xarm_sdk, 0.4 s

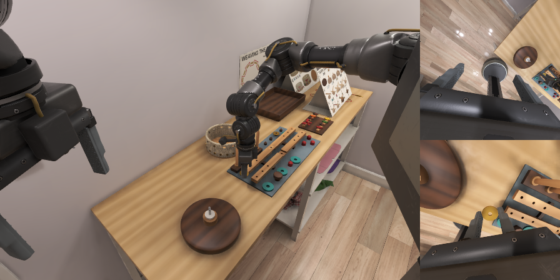R 453 -309 924, 0 0 -100, 17 -99 0, 34. L 588 236 1352, 0 0 -100, 0 -100 0, 110. Camera 367 357 1552, 25 -78 -58, -96 -28 -5
right.set_servo_cartesian([453.0, -308.7, 924.0, 179.9, -0.1, 9.6])
right.set_gripper_position(266)
left.set_servo_cartesian([587.7, 235.9, 1351.7, -180.0, 0.0, 0.0])
left.set_gripper_position(850)

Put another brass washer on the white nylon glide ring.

right.set_servo_cartesian([493.9, -211.9, 938.0, 180.0, -0.1, 9.3])
right.set_gripper_position(4)
left.set_servo_cartesian([587.4, 235.8, 1351.7, -180.0, 0.0, 0.0])
